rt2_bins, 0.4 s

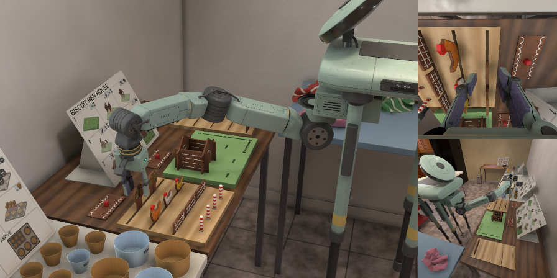R 690 428 91, 0 -18 -98, 100 -1 0, 44. Base. Camera 57 1610 926, 29 -85 -45, -95 -33 1

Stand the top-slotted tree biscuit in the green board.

0 128 128 130 128 128 128 178 128 128 128
